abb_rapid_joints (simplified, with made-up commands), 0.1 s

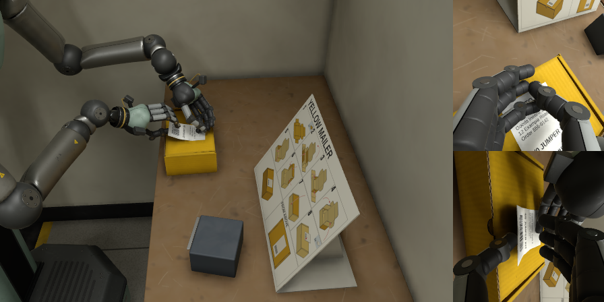R joints 32 11 -88 98 36 -53 41, 509 172 114, 75 43 -50, 51 11 86, 26, tips 0 -23 145, 23 21 146, 0 21 146, -23 21 146. L joints 12 22 1 93 -65 -30 141, 614 189 99, 55 -54 -63, -49 -83 29, 0, tips 0 9 145, 23 -2 146, 0 -6 148, -23 11 138. Torso joints 816. Base. Camera 741 -887 942, -4 75 -66, 100 4 -2
T_ROB_R: MoveAbsJ [32.4,11.0,-87.9,98.2,35.7,-53.2,40.6], v10, fine, tool0;
T_ROB_R: g_MoveTo 26.1;
T_ROB_R: Set_thumb [0.0,-22.7,144.8];
T_ROB_R: Set_index [23.0,20.9,146.5];
T_ROB_R: Set_middle [0.0,21.1,146.4];
T_ROB_R: Set_ring [-23.0,20.7,146.1];
T_ROB_L: MoveAbsJ [11.5,22.1,1.2,92.8,-64.6,-29.6,141.2], v10, fine, tool0;
T_ROB_L: g_MoveTo 0.0;
T_ROB_L: Set_thumb [0.0,8.6,144.6];
T_ROB_L: Set_index [23.0,-2.1,146.0];
T_ROB_L: Set_middle [0.0,-5.8,147.6];
T_ROB_L: Set_ring [-23.0,11.3,138.0];
Set_torso [816.5];
Set_base [0.0,0.0,0.0];

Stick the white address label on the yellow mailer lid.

T_ROB_R: MoveAbsJ [31.4,10.9,-84.3,98.6,30.1,-55.0,43.0], v150, fine, tool0;
T_ROB_R: Set_thumb [0.0,-22.4,144.7];
T_ROB_R: Set_index [23.0,21.4,146.5];
T_ROB_R: Set_middle [0.0,20.5,146.5];
T_ROB_R: Set_ring [-23.0,20.8,146.1];
T_ROB_L: MoveAbsJ [11.0,21.8,0.9,92.1,-63.7,-29.6,139.8], v80, fine, tool0;
T_ROB_L: Set_thumb [0.0,6.0,143.4];
T_ROB_L: Set_index [23.0,-1.3,145.3];
T_ROB_L: Set_middle [0.0,-2.8,145.8];
T_ROB_L: Set_ring [-23.0,-1.6,145.2];
Set_base [0.0,0.1,0.0];
